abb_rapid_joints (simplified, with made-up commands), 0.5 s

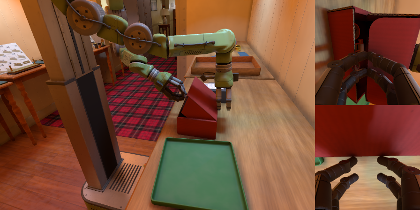R joints -21 32 20 37 147 101 81, 620 -3 101, 10 0 -100, 2 100 0, 36, tips 18 -26 146, 18 26 147, -18 26 147, -18 -26 147. L joints -49 -32 26 97 114 66 45, 442 20 120, 82 -1 -57, 57 -1 82, 0, tips 18 4 146, 18 -7 147, -18 -6 147, -18 5 146. Torso joints 805. Base. Camera 570 -697 466, -30 83 -47, 95 30 -8
T_ROB_R: MoveAbsJ [-20.7,32.3,19.6,37.1,146.8,100.7,80.8], v10, fine, tool0;
T_ROB_R: g_MoveTo 35.5;
T_ROB_R: Set_thumb [18.4,-25.7,146.1];
T_ROB_R: Set_index [18.4,25.8,146.7];
T_ROB_R: Set_middle [-18.4,26.2,146.6];
T_ROB_R: Set_ring [-18.4,-26.3,146.8];
T_ROB_L: MoveAbsJ [-48.8,-32.2,25.7,96.7,114.5,66.5,44.8], v10, fine, tool0;
T_ROB_L: g_MoveTo 0.0;
T_ROB_L: Set_thumb [18.4,4.0,146.3];
T_ROB_L: Set_index [18.4,-6.9,146.6];
T_ROB_L: Set_middle [-18.4,-6.4,146.5];
T_ROB_L: Set_ring [-18.4,4.6,146.2];
Set_torso [805.3];
Set_base [0.0,0.0,0.0];

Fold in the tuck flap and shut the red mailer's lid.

T_ROB_R: MoveAbsJ [-22.6,16.6,33.7,49.0,139.3,115.3,75.1], v150, fine, tool0;
T_ROB_R: g_MoveTo 35.8;
T_ROB_R: Set_thumb [18.4,-25.8,146.9];
T_ROB_R: Set_index [18.4,26.1,146.4];
T_ROB_R: Set_middle [-18.4,26.3,146.6];
T_ROB_R: Set_ring [-18.4,-26.6,146.8];
T_ROB_L: MoveAbsJ [-48.4,-30.5,23.7,94.6,111.7,62.9,49.4], v20, fine, tool0;
T_ROB_L: Set_thumb [18.4,-9.5,139.0];
T_ROB_L: Set_index [18.4,14.1,135.5];
T_ROB_L: Set_middle [-18.4,14.9,135.5];
T_ROB_L: Set_ring [-18.4,-15.5,135.0];
Set_base [0.0,-0.2,0.0];
